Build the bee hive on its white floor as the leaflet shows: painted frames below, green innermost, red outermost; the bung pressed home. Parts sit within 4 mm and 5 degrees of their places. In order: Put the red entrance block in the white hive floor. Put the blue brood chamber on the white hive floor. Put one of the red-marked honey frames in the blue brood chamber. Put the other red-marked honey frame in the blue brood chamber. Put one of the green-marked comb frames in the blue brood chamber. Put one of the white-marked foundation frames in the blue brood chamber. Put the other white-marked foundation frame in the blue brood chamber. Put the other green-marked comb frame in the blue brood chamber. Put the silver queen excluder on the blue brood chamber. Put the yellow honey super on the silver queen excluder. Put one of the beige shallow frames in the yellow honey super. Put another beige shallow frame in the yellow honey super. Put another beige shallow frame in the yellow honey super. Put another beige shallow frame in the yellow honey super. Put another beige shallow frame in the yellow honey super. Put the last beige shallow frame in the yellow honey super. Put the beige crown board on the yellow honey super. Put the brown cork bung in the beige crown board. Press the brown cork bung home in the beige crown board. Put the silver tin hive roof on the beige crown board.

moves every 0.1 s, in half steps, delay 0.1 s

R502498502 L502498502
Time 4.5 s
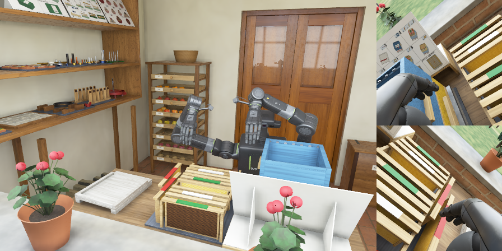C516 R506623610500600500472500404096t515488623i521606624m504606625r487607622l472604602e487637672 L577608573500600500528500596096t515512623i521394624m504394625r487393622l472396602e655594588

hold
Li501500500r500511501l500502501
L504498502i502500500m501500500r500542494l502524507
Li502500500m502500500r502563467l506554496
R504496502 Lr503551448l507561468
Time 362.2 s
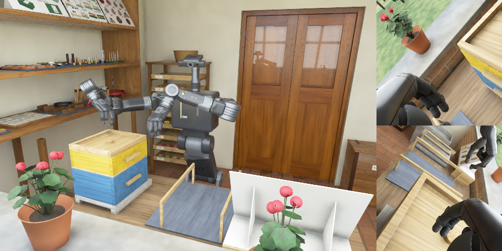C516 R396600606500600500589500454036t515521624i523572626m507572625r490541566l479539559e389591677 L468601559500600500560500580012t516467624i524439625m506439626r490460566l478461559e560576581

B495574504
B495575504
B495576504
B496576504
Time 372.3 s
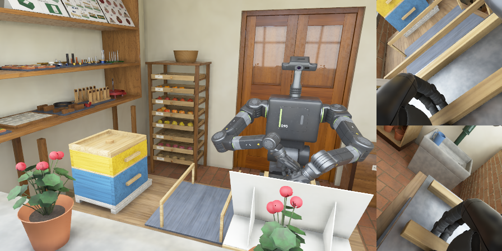C516 R626651552500600500594500466015t514530624i523560626m505560625r490542556l478541552e548624608 L611651509500600500594500466015t515469624i525439625m505439625r490459557l478459552e697606541

R502390500 L500392504r499499499
R502390500 L500392504e495446494
R500390500 L501392506e493440495
R500392500 L503394506m500524487r500498499l500500499e492442497
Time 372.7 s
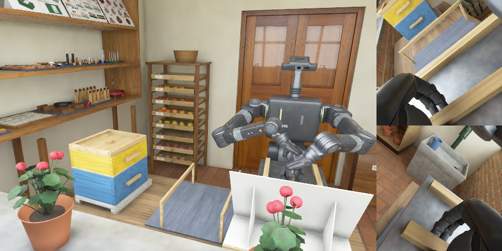C516 R626631552500600500594500466015t514530624i523560626m505560625r490542556l478541551e548614602 L611631509500600500594500466015t515469624i525439625m505439625r490458556l478458551e696596540

R500390500 L503392506e486442500
R502390498 L502394504e482440502
R500392498 L502392504
R502394498 L502396504500500500500
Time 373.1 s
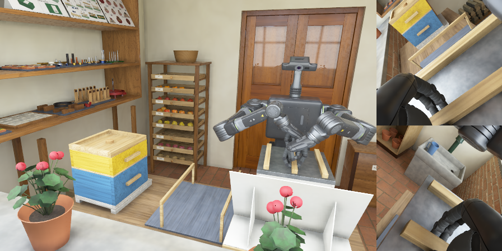C516 R626612552500600500594500467015t515530624i523560626m505560625r490542556l478541551e550603597 L611612509500600500594500466015t515469624i525439625m505439625r490457556l478458551e694585539

R502396496 L506396503
R505404491500498500500 L514408496500496500500
R515434476500490500500 L534436478500490500500
R528462459500482500500 L556464458500482500500
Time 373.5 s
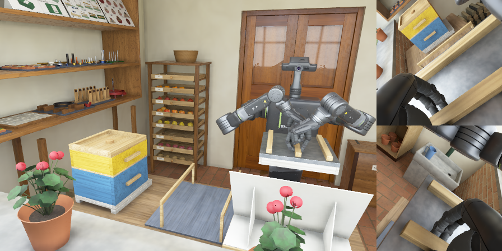C516 R627595551500600500595500469015t515530624i524560626m505560625r490542556l478541551e554593592 L613595508500600500595500469015t515469624i525439625m505439625r490457556l478458551e691576541

R536486444500478500500 L574486440500476500500
R538494439498476500500 L578494437500476500500e546494495
R531496450498480500500 L567498448500480500500e538494496
R522494465498486500500 L550496464500484500500
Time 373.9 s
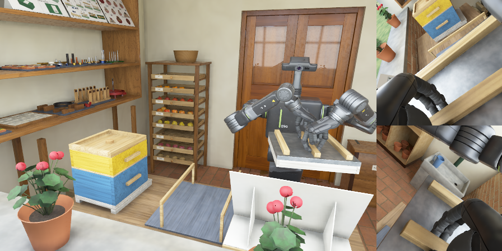C516 R634594541500600501599500484015t515530624i524560626m505560625r490542556l478541551e564590585 L627594496500600500599500483015t515469624i525439625m505439625r490457556l478458551e700575540

R510494483498492500500 L527496485
R501494494
hold
hold
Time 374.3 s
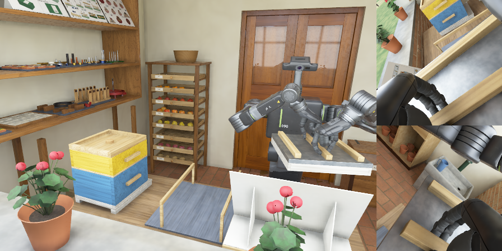C516 R636594538500600500599500488015t515530624i524560626m505560625r490542556l478541551e567589584 L630594493500600500599501487015t515469624i525439625m505439625r490457556l478458551e702575539

hold
B500499500
Li494527486 B501495499
B502490498
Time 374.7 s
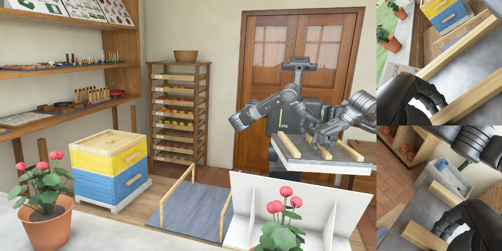C516 R635594538499600500599501488015t515530624i524560626m505560625r490542556l478541551e566589584 L630594493499600500599501487015t515469624i525439625m505439625r490457556l478458551e701575540

B503484497
Rt507550469r499501500l500501499 B504479496
B506474494
B507469493
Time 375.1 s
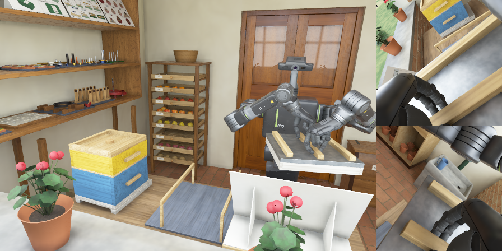C516 R626594540500600500599500487015t515530624i524560626m505560625r490543556l478542551e557589586 L619594495500600500599500486015t515469624i525439625m505439625r490457556l478458551e691575540

B508464492
B508459492
B509454491
B510450490
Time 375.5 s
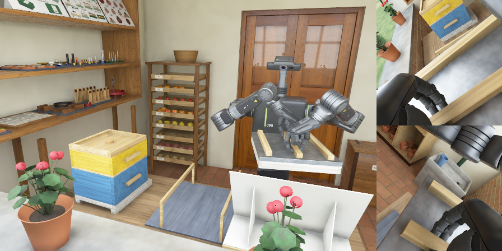C516 R607594543500600500599501484015t515530624i524560626m505560625r490543556l478542551e539589591 L600594498500600500599501484015t515469624i525439625m505439625r490457556l478458551e672575542

B511446489
B511443488
B512440488
B512437487
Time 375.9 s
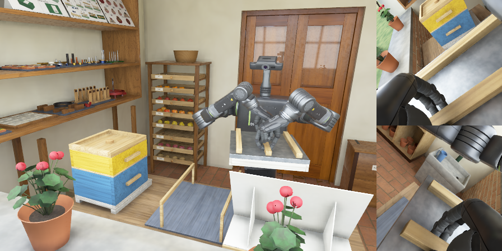C516 R580594548500600500598500481015t515530624i524560626m505560625r490543556l478542551e514589598 L571594504500600500598500480015t515469624i525439625m505439625r490457556l478458551e645575545

B513434486
B513432486
B514430486
B514429486
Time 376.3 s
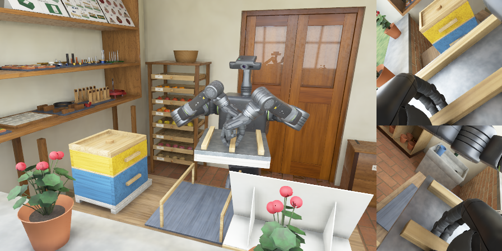C516 R547594556500600500597500477015t515530624i524560626m505560625r490543556l478542551e484589609 L537594512500600500597500477015t515469624i525439625m505439625r490457556l478458551e613575550

B514429485
B514428485
B514426485
B514427485
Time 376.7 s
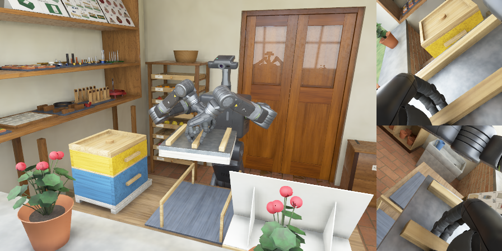C516 R513594565500600500596500473015t514530624i524560626m505560625r490543556l478542551e452589621 L501594521500600500596501472015t515469624i525439625m505439625r490457556l478458551e579575556

B514429485
L503496506 B514428485
B514430486
B513432486
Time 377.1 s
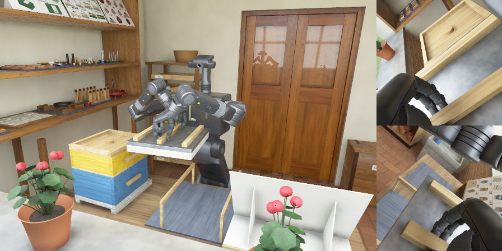C516 R480594576500600500595500468015t514530624i524560626m505560625r490543556l478542551e421589634 L466594533500600500595500468015t515469624i525439625m505439625r490457556l478458551e545575564

B513434486
B512438487
B512440488
Li494528486 B511443489
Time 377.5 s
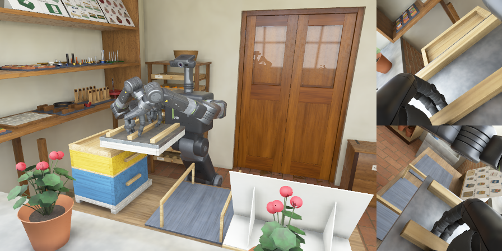C516 R450594587500600500594500465015t514530624i524560626m505560625r490543556l478542551e395589647 L435594545500600500594500465015t515469624i525439625m505439625r490457556l478458551e516575573

B511446489
Rt506550470 B510451490
B509455490
B508460492
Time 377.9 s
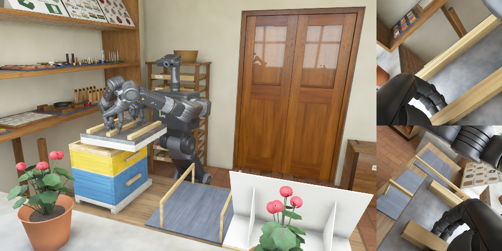C516 R427594597500600500592500462015t514530624i524560626m505560625r490543556l478542551e373589658 L410594555500600500592500462015t515469624i524439625m505439625r490457556l478458551e492575580

B508465493
B507469494
B505474494
B504479495
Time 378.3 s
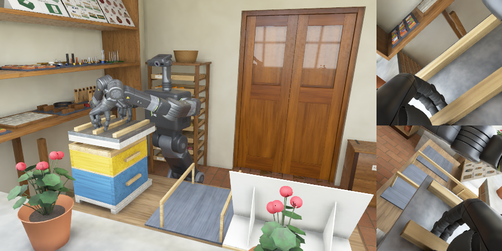C516 R413594603500600500592500460015t514530624i524560626m505560625r490543556l478542551e360589666 L395594561500600500592500460015t515469624i524439625m505439625r490457556l478458551e478575585

B503484497
B502490498
hold
hold
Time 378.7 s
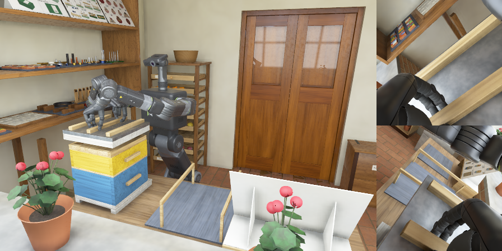C516 R408594606500600500591500459015t514530624i524560626m505560625r490543556l478542551e356589668 L389594564500600500591500459015t515469624i524439625m505439625r490457556l478458551e472575587

hold
hold
hold
R496494502500500500500
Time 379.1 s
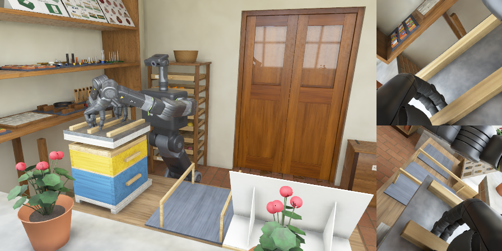C516 R409594605500600500591500459015t514530624i524560626m505560625r490543556l478542551e356589668 L391594563500600500591501459015t515469624i524439625m505439625r490457556l478458551e472575587

hold
hold
hold
hold
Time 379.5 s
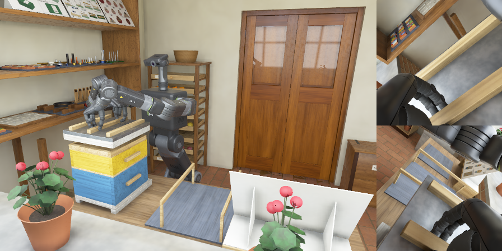C516 R408594605500600500591500460015t514530624i524560626m505560625r490543556l478542551e356589668 L390594564500600500591500459015t515469624i524439625m505439625r490457556l478458551e472575587

R500500502 L501502506
R498506502500502500500 L497508508500502498500
R496514502500504498500 L493516511500504498500
R496516504500506498500 L491520513500506498500
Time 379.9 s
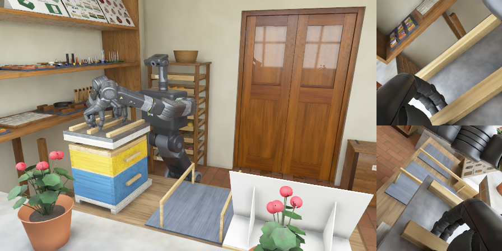C516 R409596605500600501591500459015t514530624i523560626m505560625r490543556l478542551e355590669 L390595564500600500591500458015t515469624i524439625m505439625r490457556l478458551e472575587

R496518504i495470484m499477487 L493522511
R498516502 L497520508502502498500
R500516502 L501518506
R500514502 L503516506
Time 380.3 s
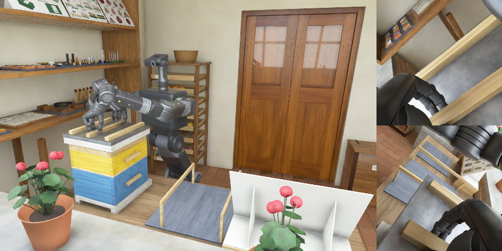C516 R408600606501600501590500457015t515530624i523559626m508560625r490543556l478542551e354593670 L389600565501600501590499457015t515469624i524439625m505439625r490457556l478458551e471578587

R500516502 L501516506
R500516500 L500518504
R500520500 L500522504
R500524500500500498500 L501526506
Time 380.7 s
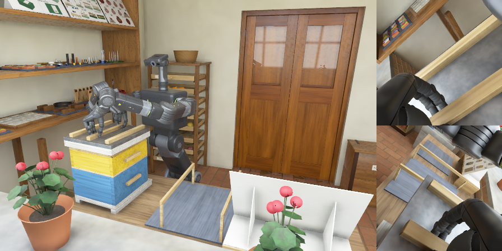C516 R408604606501600501590500457015t515530624i523559626m508560625r490543556l478542551e354596671 L389604565502600501590499457015t515469624i524439625m505439625r490457556l478458551e472580587

R500526502 L501528506
R498524502 L501526506
R498520502 L502522504
R500514500 L500514504
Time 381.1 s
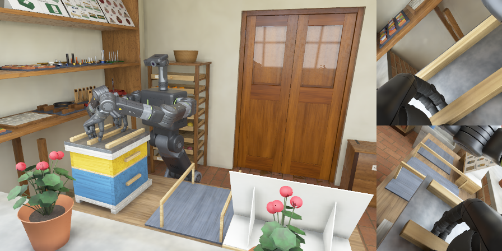C516 R408609606501600501590499457015t515530624i523559626m508560625r490543556l478542551e353600672 L389609565502600501590499457015t515469624i524439625m505439625r490457556l478458551e473584586

R500506500 L502506504
hold
hold
R500504500t504540480i496477489m497483491 L500506504t506462481i496522490m500518491
Rt501515496i499492498m499494498 Lt502486496i498508498m500506498
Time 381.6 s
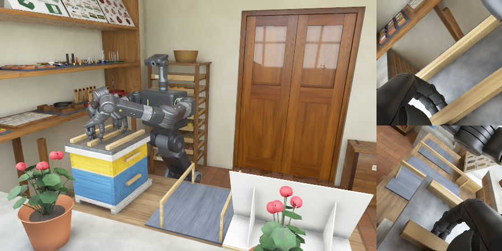C516 R408610606501600501590499457015t515530624i523559626m508560625r490543556l478542551e353600672 L389610565501600501590500457015t515469624i524439625m505439625r490457556l478458551e473585586

Rt500499500i499501500m500501500 Lt500501500i500499500m501500500
Rt499499500i499502500 Lt500501500i501499500m501499500
Rt499499500i499502500m500502500 Lt500501500i501498500m500498500
Rt499499500i499502500m500502500 Lt501501500i500497500m500497500
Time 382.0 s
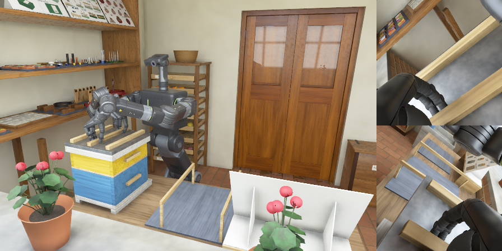C516 R408610606501600500590499457020t515527625i524561626m508562625r490543556l478542551e353600672 L389610565501600501590500457020t514472624i524437625m505438625r490457556l478458551e473585586

Rt499496500i499507500m500505500r500499501l500499501 Lt501505500i500494500m500494500r500501501l500501501
Rt499492499i499513499m499510500r500498504l501497503 Lt501510500i500487500m501487500r500501502
Rt499488499i500516498m499511500r500499504l501498505 Lt501512500i500485500m501484500r500502506l500501504
Ri500514498m498508500r500499507l501499503 Lt501510500i500486500m502486500r500501504l501501504
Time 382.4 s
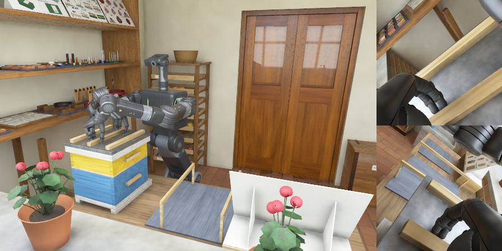C516 R408610605501600500590499457036t515521624i523573625m508571625r490541559l478540554e353600672 L389610565501600501590500457039t515481624i524426625m505426625r490458558l478460552e473585586

Rt500492500i501504500l500501504 Lt500504500m502491500r500502506l501501506
Ri501498501r500499505l500500503 Lt500498500r500501505
Rt501510500i500496501m500497500r500500502l501499503 Ll501501504
Rt502526495i499491499m500490497r500500499l501499500 Li500503500m500502501r500500502
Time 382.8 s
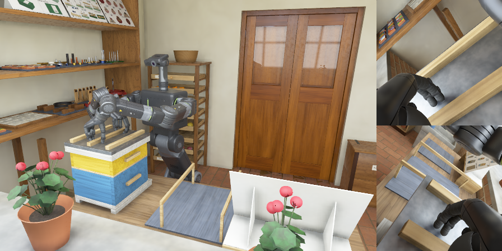C516 R408610605501600501590499457045t515516624i524577625m506574625r490540565l478540558e354600672 L389610565501600501590500457050t515484624i524418625m507419624r490460565l479461558e473585586

Rt504542487i498484496m499482494r500500497l501500498 Li500505500m499504501r500500501
Rt500494501i501500500m500504501r500500501l500500502
R504500502500500500500t499484503i501506502m500510503l500500502 Li500504500m499504500
Rt499480503i501509502m500511503 Lt501479496i499510499m499509498r500500499l500499499
